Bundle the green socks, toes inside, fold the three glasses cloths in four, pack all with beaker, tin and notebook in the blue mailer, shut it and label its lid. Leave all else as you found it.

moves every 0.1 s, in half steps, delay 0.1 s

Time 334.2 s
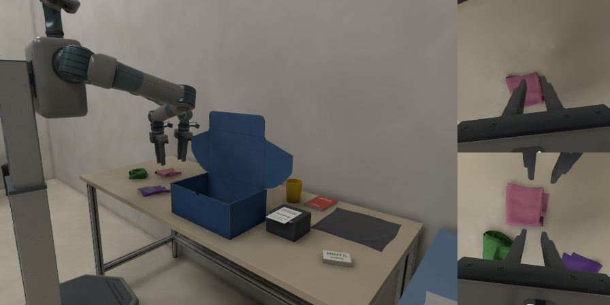C513 R407611658502599511565506424035e451516585 L431611680489599500565507424035e365503696

R499478496498496500500 L498478502501496496500
R497456492494490501503 L497454506499492494503
R498422488490484503500 L498420512500486488500
R497400481486480502500e512430512 L497400518500480486500e463432543
R499392482486474502500e515422510 L493392519500474486500e460426541
R503398480490468501500 L487398518501470490500e463432535
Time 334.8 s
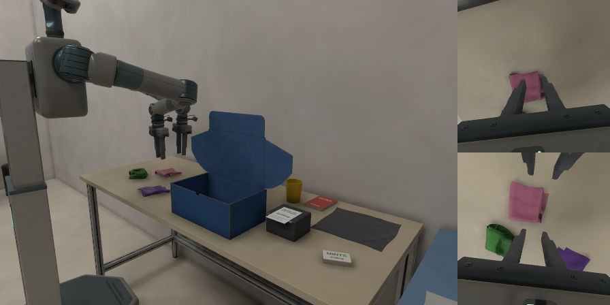C513 R407597656501600504572503431038e454504587 L431597682497600500572502431038e358491704

R511410481494464501500 L481410519501464496500e468446528
R517418478496462501500e511466492 L477418521500460498500e468450524
R522426477498460500500e519448481 L473424520500458500500
R526430475500458500500e522448473 L471430520500460500500
R528432474500458500500e522444471 L467434521500460502500
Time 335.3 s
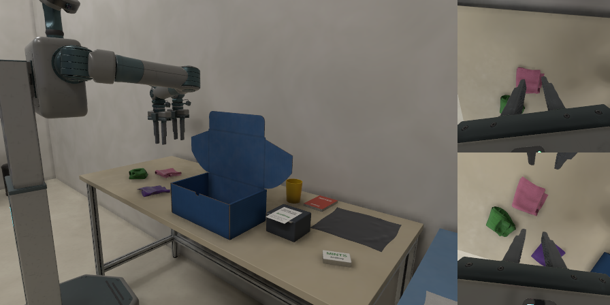C513 R410578652500600501589500455038e458491583 L427578687501600500589499455038e349478711

R528436474500460500500 L465438521500460502500
R530440474498460500500 L465440519500458502500
R532442476498458500500 L467440517500458500500
R529446478500458500500 L468444512500458500500e470464512
R529446482500458500500 L470444510500458500500e472466510
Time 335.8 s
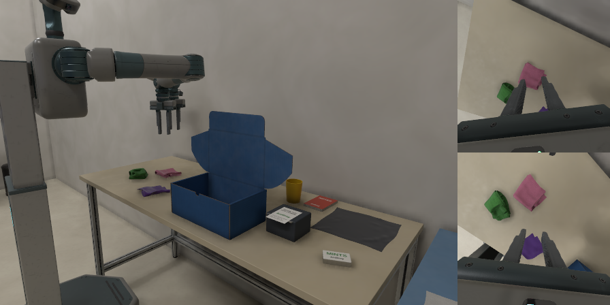C513 R417565647500600500599500486038e463482575 L420565692501600500599499485038e340469715

R524448485500460500500 L473446504500460502500e479464505
R524448489500460500500 L476448501500460502500
R521446495500460500500 L479448495500460500500
R520446501500458500503 L481448489500458500503
R520448505500458500500 L480448485500458500500
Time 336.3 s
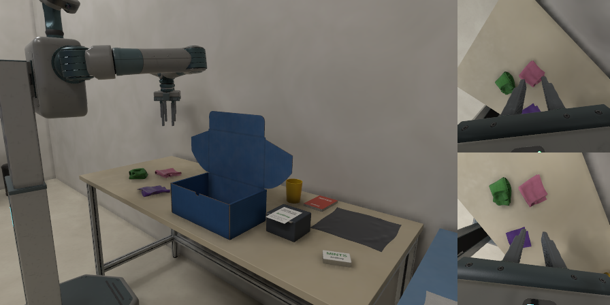C513 R422553645499600500598501518039e464475571 L414553693501600500599499517038e335461716

R521450509500458500500 L478448483500458502500
R523452509500460500500 L477450480500460500500e486464496
R527452512500460498500 L475452478500460500500
R528452514500460498500 L471454476500460500500
R530454516500458498500 L469454475500458502500
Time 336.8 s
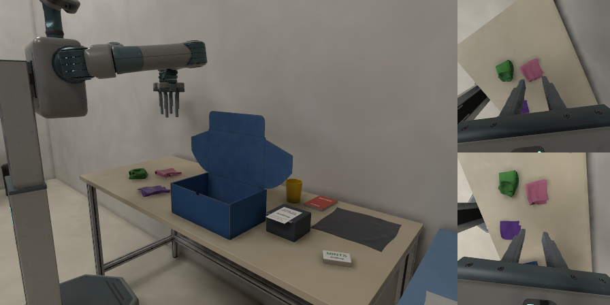C513 R428542647499600500588500548041e464470570 L410542689501600500588499548041e330453716

R530456518500458500500 L467454475500458502500
R531456521500458500500 L468454473500458500500
R533456521500460500500e492480511 L468456473500460500500e480466495
R534456519500460498500 L468456471498460500500e481464493
R532454519500458498500 L468456473498460502500
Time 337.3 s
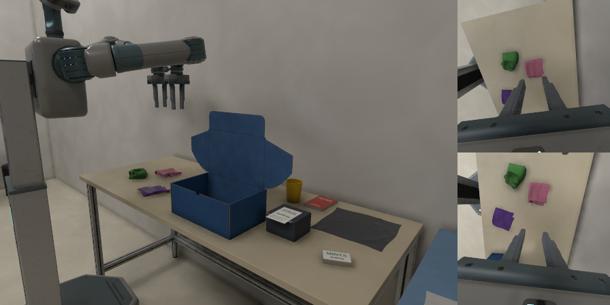C513 R435532652499600500568501573041e463466572 L403532684501600501568499573041e325445715

R531456521500458500500 L468456473500460502500
R530456518500460500500 L469456475500460500500
R528462516502464500500 L473460476500464500500
R521468511502472498500 L479468481500472500500
R513478508502480498500 L484476486500480502500
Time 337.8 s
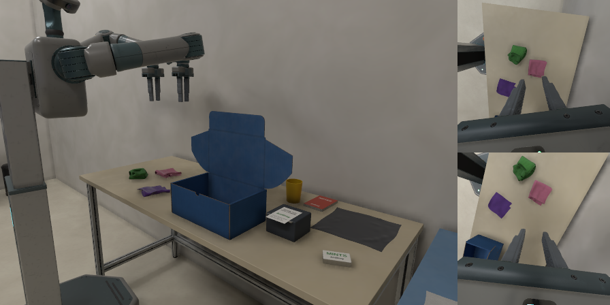C513 R442523657499600500543501590041e461463574 L396523679501600500543499590041e320438713

R508486503 L491486491
R502494498500496500500
hold
L498498498500500500500
R498498498
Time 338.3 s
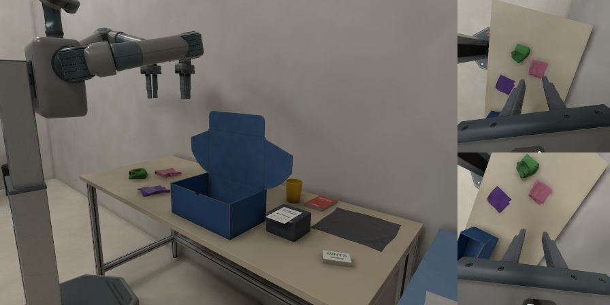C513 R444521658499600500537500593041e461462575 L395521678500600500537500593041e319437713

hold
B502496498
B505488494
B509479491
B512471487
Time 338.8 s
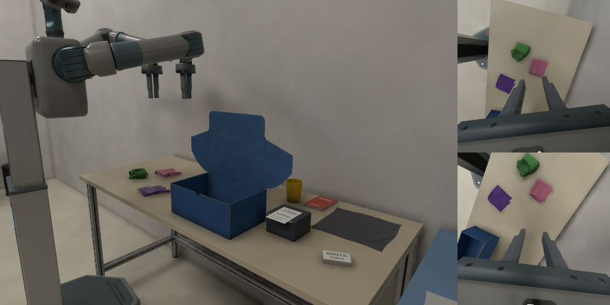C513 R448521655500600500538500592041e465462570 L400521675501600500539500592041e326437711

B515463483
B517456479
B520450477
B522445475
B523441473
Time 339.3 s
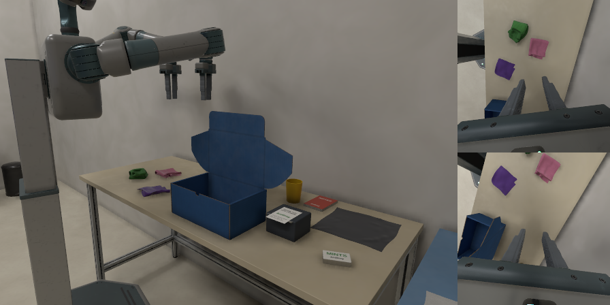C513 R480521629499600500545500589041e489462544 L433521653500600500546500589041e361437696

B524439472
B525437471
B525436470
L499498496 B524437470
B524439472
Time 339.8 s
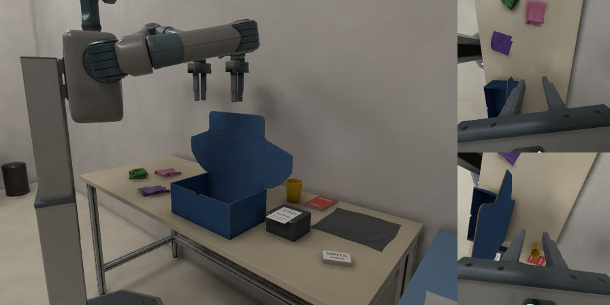C513 R518521591499600500555500583041e517462506 L474521620500600500555500583041e407437671

B523442473
B521446475
B519451477
B517458480
B515465484
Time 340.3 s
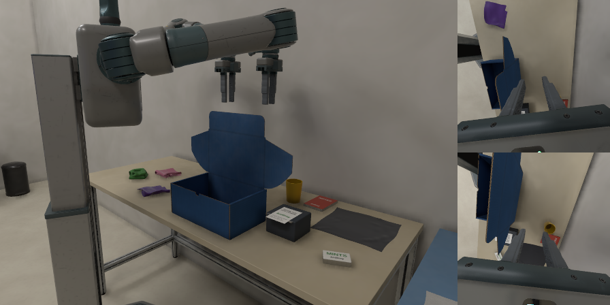C513 R546521556499600500562500578041e537462472 L505521589500600500563500578041e443437646

B512472487
B508480491
B504489495
hold
hold
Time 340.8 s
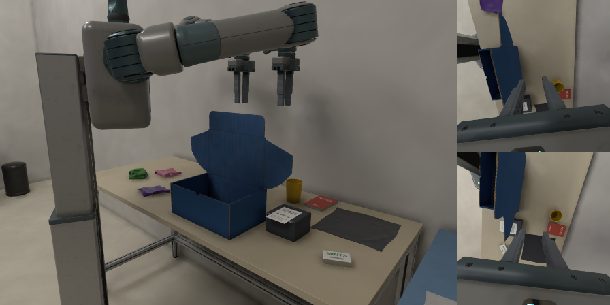C513 R554521544499600501565500576041e543462460 L514521578500600500565500576041e454437637

hold
hold
hold
hold
hold
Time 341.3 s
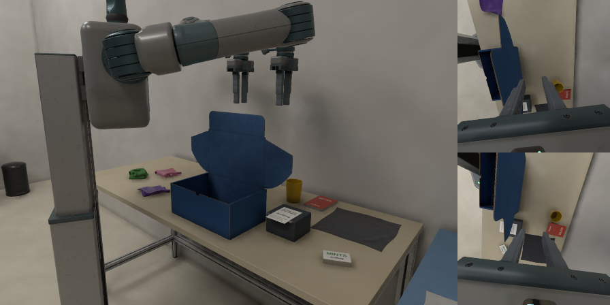C513 R554521545499600500565500576041e543462461 L514521579500600500565500576041e454437637

hold
hold
hold
hold
hold
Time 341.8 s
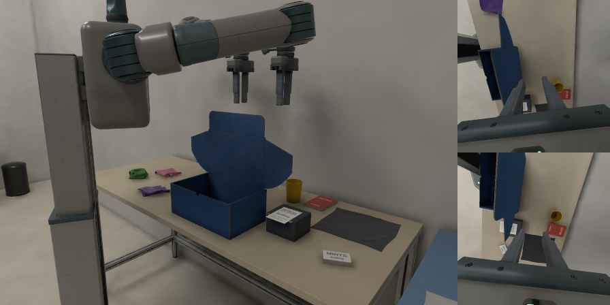C513 R554521545499600500565500576041e543462461 L514521579500600500565500576041e454437637

B501499500
B505494500
B511487499
B517479499
B523471499
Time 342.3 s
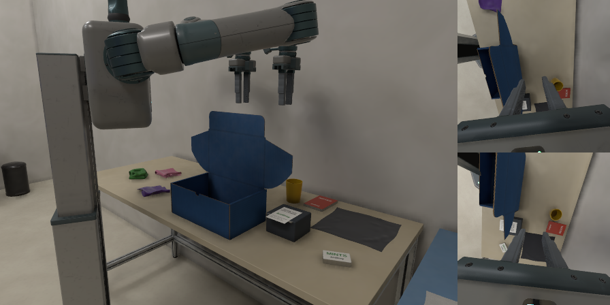C513 R559521542500600500565500576041e549462457 L519521576500600500565500576041e460437634

B528464499
B533458498
B536454498
B539451498
B540449498
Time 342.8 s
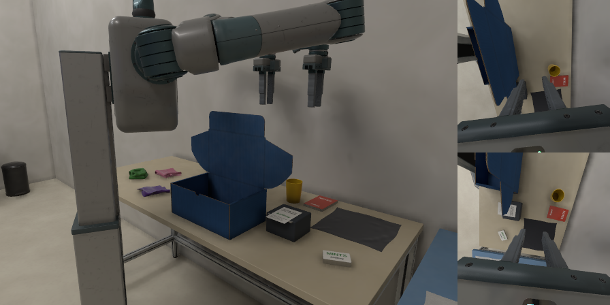C513 R585521525499600500565500576041e574462440 L546521559500600500566500575041e486437618

B541448498
B542448498
B541449497
B539451497
B536454498
